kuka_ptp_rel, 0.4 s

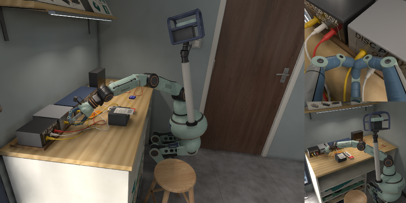R joints -48 49 42 -36 29 148, 640 599 43, 67 45 -59, 29 -89 -36, 0, tips 0 -9 133, 4 3 130, -8 6 134. Torso joints 18. Base. Camera 156 1435 569, 4 -92 -39, -99 -7 7

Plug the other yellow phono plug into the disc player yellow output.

PTP_REL {A1 -0.34, A2 -1.00, A3 2.02, A4 -1.69, A5 -0.61, A6 1.89}
GRIP(1.3)
SET_thumb({thumb_x 0.0, thumb_y -0.6, thumb_z 0.2})
SET_index({index_x -0.2, index_y 0.2, index_z 0.1})
SET_middle({middle_x -0.9, middle_y 0.3, middle_z 0.4})
SET_base({forward 0.2, left 0.0, turn_left -0.04})
